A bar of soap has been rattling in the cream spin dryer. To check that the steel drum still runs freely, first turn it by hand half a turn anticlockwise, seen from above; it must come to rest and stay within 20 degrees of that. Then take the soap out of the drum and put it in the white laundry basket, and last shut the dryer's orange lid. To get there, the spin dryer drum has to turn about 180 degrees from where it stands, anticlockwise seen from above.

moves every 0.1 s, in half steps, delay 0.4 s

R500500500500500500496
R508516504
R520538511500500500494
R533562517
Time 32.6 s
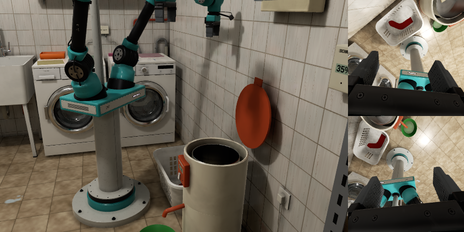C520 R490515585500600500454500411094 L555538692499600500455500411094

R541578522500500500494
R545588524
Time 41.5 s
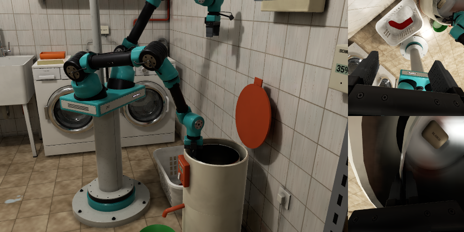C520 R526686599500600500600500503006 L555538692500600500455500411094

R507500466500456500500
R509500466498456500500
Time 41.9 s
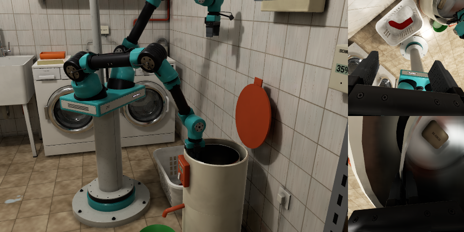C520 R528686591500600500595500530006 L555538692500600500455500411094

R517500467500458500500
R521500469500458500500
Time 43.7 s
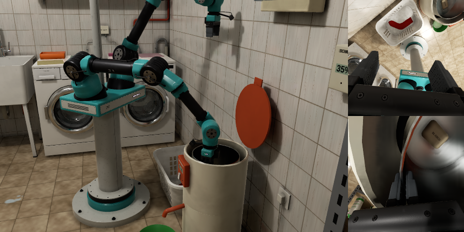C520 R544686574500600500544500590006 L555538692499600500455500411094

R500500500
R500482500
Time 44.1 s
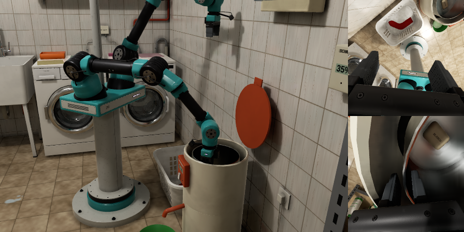C520 R543686574500600500543500590023 L555538692500600500455500411094

R506420502500516494500
R508420504502524492500 L498514490500494500500
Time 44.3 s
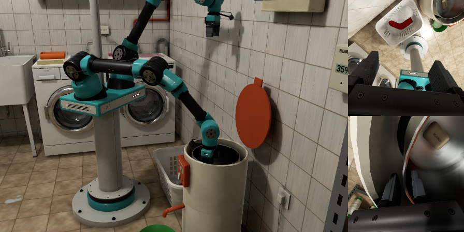C520 R543685574500600500542500591023 L555538692500600500455500411094

R510430504504530492500 L497536472498484500500
R512440504506534490500 L496558454496476500500
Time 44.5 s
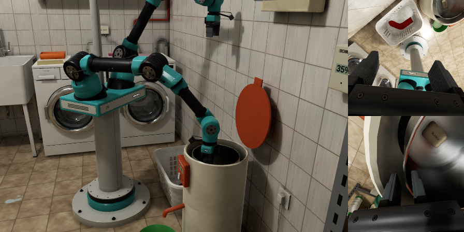C520 R543679574500600500543500590023 L555538692499600500455500411094

R514442505506536490500 L494572444496470502500
R516442505506536490500 L494582436496466502500
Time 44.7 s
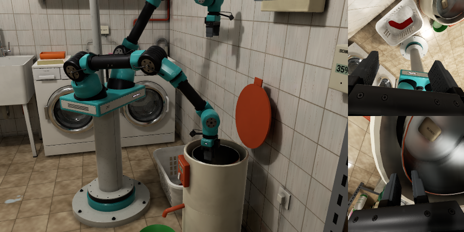C520 R544668574504600500552498586023 L555539692500600500456500410094

R518442505508534490504 L494586434496464502500
R518442505508534490500 L492586434494464502500
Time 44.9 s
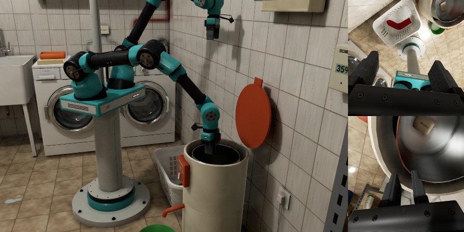C520 R545661575508600502562494578023 L555545687500600499465499406094

R520444507508534490508 L492586434494464502500
R522444509510534490500 L494586434496464502500
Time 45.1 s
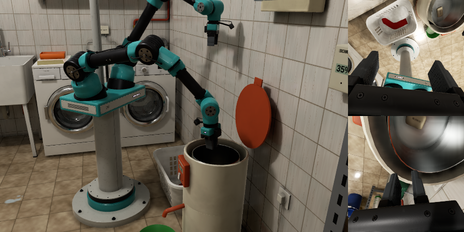C520 R547655575512599503572490568023 L554554680499600498477497403094

R524444507510534492507 L494586434496464504500
R526444507512534492500 L493586432494464504500
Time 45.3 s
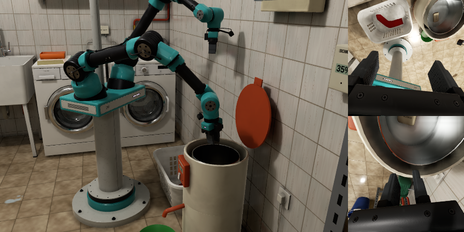C520 R549648576516599504580485558027 L554564672499600496491496401094

R526446509512534490507 L493586432494462504500
R526448509512534490500 L492586434496464504500
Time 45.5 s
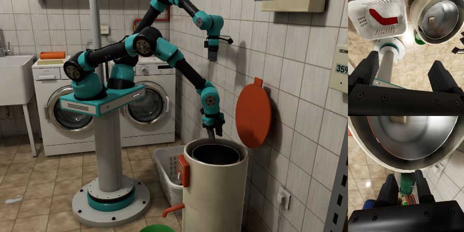C520 R551642577520598505586480546034 L553573665499600494505494400094

R530448511512534492507 L494586434496464504500
R532448509514532493500 L494586434496464504500
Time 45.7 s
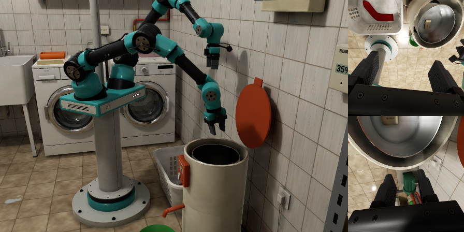C520 R554636577524597507591475533041 L552583658498600492519493402094

R530448511514532493508 L494586434496464504500
R528448509516532493500 L494586434496464504500
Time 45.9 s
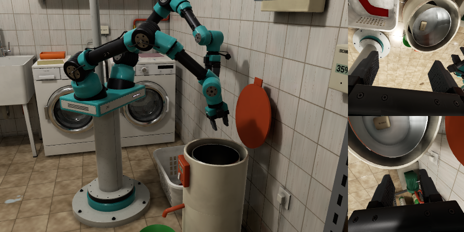C520 R557630579528596508594471520048 L552593650497600491533492406094

R532446511516532493507 L495586432494464504500
R530448509516532493500 L495584432494464506500
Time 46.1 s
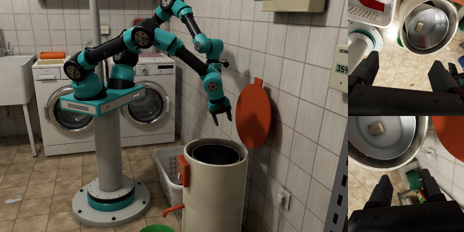C520 R561624580532594509594467506056 L551602643497599489546491412094

R530448511516532493507 L494584434496464506500
R530450509518532493500 L494586434496466506500
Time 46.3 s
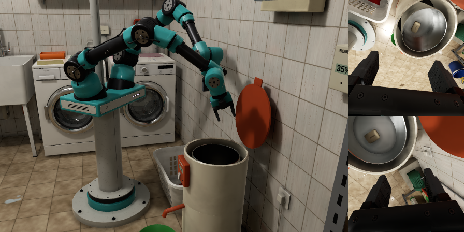C520 R564618581536593510593465492064 L550612636497599487558491419094

R532448511518530493507 L494586434496466506500
R530448509518530493500 L494588438496464508500
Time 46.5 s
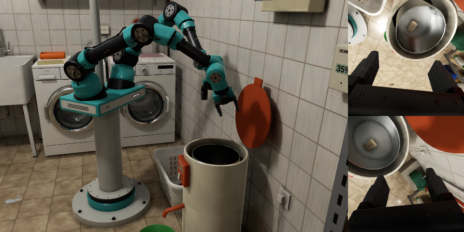C520 R567612582540591511590463478071 L550621628497599485569491428094

R530448511520530493509 L494592442496464508500
R530448509522530493500 L496594448496464506500
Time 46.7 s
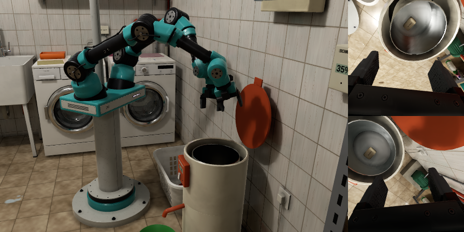C520 R570607583544589512586463465078 L549631621497599483578492438094

R530446509522530495500 L496598456496464506500
R530446511520528495500 L497602464496466508500
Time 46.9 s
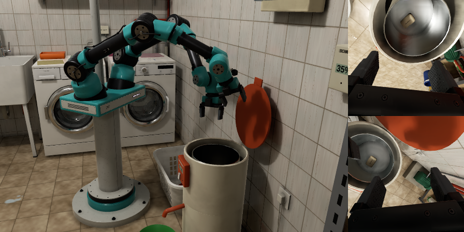C520 R573602584547588513582463456085 L549638615496598482584493447094

R530448511520528493500 L499604474496466508500
R530448509524528493500 L501606482496464508500
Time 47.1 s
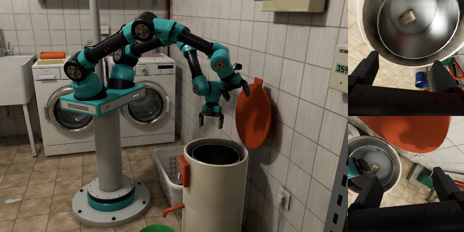C520 R577595585551585514573466440094 L548651608496598480593496463094

R530448509524528495500 L500608490496464510500
R532448511524526495500 L500610496496464510500
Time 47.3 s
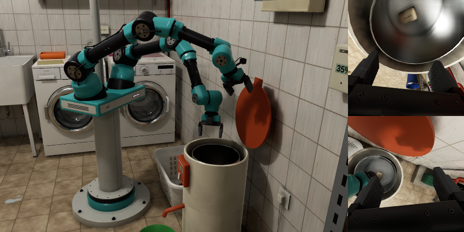C520 R580589587554583515565470430094 L548663604496598478597499476094

R532448511524526495500 L502606498496466508500
R528450509524526495500 L502602500498468508500
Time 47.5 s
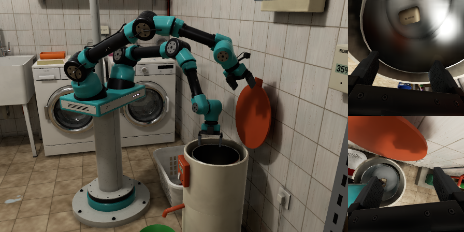C520 R584583588558580516556475421094 L547674601496597477599502489094

R526454509522522495500 L502596500498470508500
R522462507518518497500 L502582500498480506500
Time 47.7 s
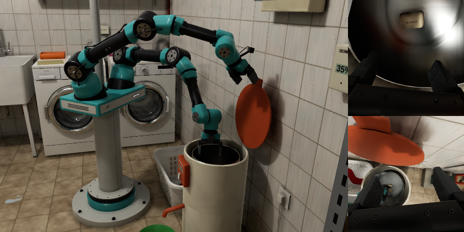C520 R587577589561577517547482413094 L547687601495597475600506503094

R516470507516514497500 L502562502498490504500
R510482504510508496500 L500536500498496500500
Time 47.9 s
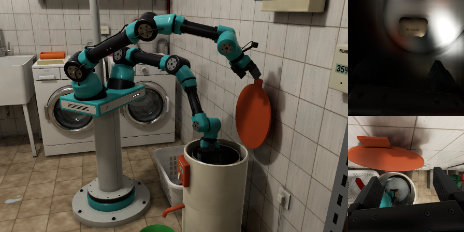C520 R590572590564574518537490408094 L547698601495596473598509516094

L500514500
R502500500
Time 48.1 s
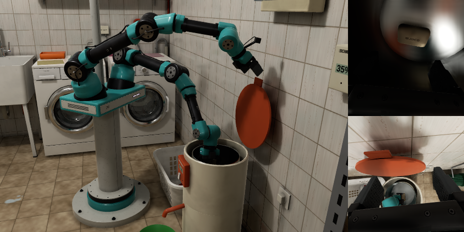C520 R593567591567572518530496405094 L547708601495596472596512524094

R500498500500500500500
hold
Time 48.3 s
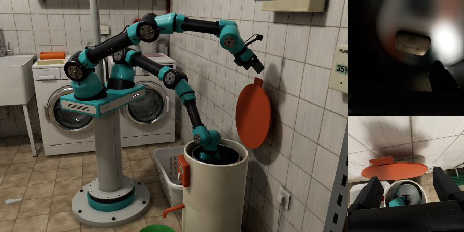C520 R594565591568571519527500404094 L547712601495596471596513526094

L500500500
L500512502
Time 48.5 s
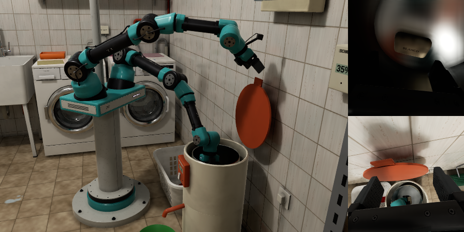C520 R594565591568571519527500404094 L547712601495596471596512526094

L502530504502500502500
L500542506
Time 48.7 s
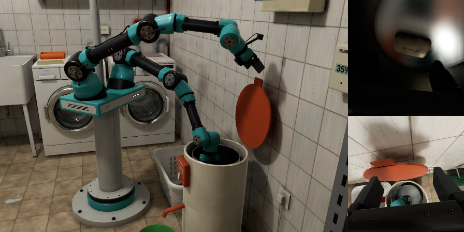C520 R594565591568571519527500404094 L547712601496596471596512526094

L500542504502500500500
L500538500
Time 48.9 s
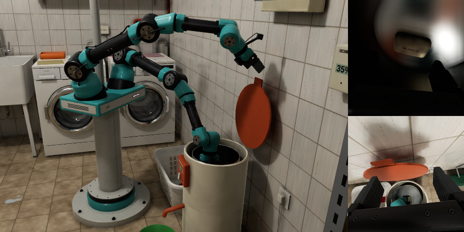C520 R594565591568571519527500404094 L548713601496596471596512526094

L500534500
L500524500
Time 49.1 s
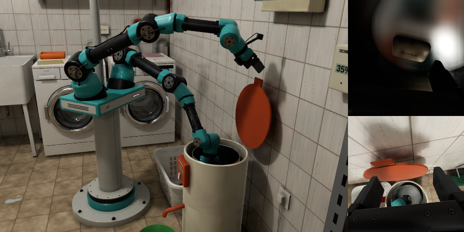C520 R594565591568571519527500404094 L548718602494596472596513526094

hold
hold
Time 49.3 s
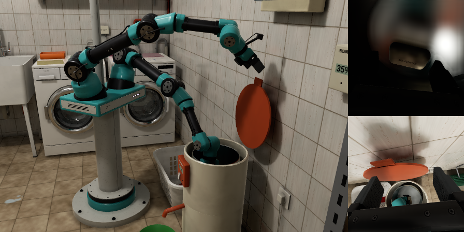C520 R594565591568571519527500404094 L548722602495596473596513526094

L500500500500500500494
hold
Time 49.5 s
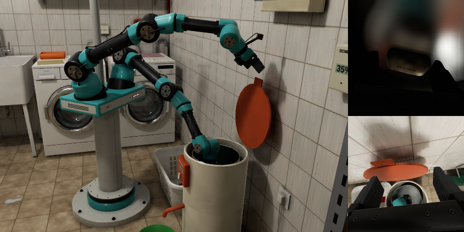C520 R594565591568571519527500404094 L548725602495596473596513526094

hold
L500500500500500500494
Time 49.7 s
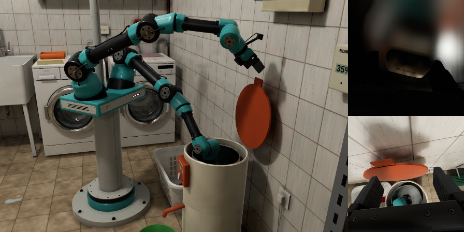C520 R594565591568571519527500404094 L548725602495596473596513526094

hold
L500500500500500500494
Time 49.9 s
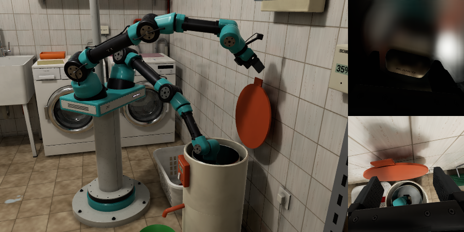C520 R594565591568571519527500404094 L548725602495596473596513526088

hold
L500500500500500500494
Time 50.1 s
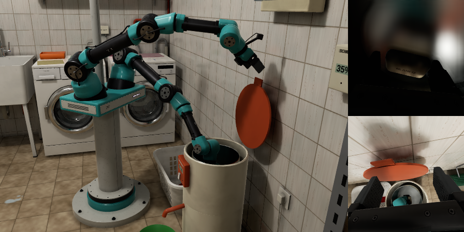C520 R594565591568571519527500404094 L548725602495596473596513526082

hold
hold
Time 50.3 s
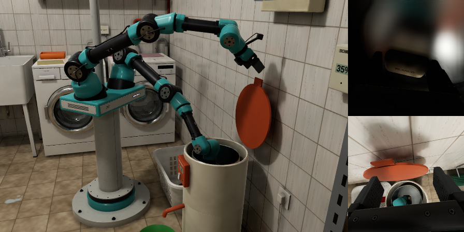C520 R594565591568571519527500404094 L548725602495596473596512526081

L500472500
L500442500
L502412498
L498400500
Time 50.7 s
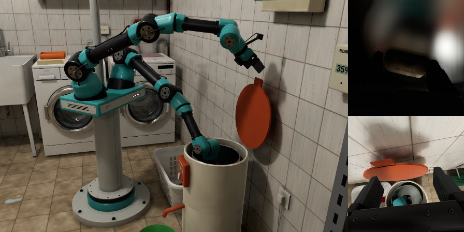C520 R594565591568571519527500404094 L548725602495596473596513526081

L500390500
L502390500
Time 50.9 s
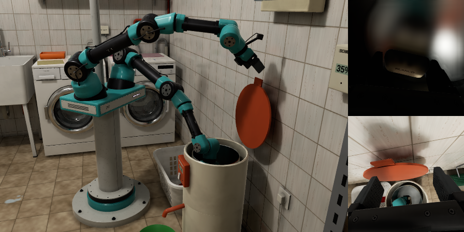C520 R594565591568571519527500404094 L548719602495596472596512526081

L502388498
L500388500
